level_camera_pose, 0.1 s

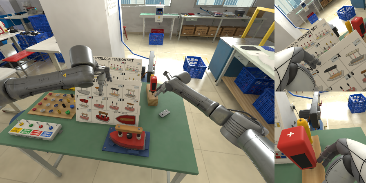R 143 566 654, -64 77 -2, 35 32 88, 62, tips 12 12 134, 25 90 135, 6 90 135, -11 44 71. L -169 397 514, 0 100 0, -14 0 -99, 104, tips 9 10 133, 26 -112 135, 6 -113 135, -11 -44 71. Base. Head 8 40. Camera 688, 0 65 76, 100 0 0
R536641413436577498535532588062t500500500i500500500m500500500r500500500 L458599378500600500486500401104t500500500i500500500m500500500r500500500 B500500500 E500500

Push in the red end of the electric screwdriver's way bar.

R541640414437577497535532588062
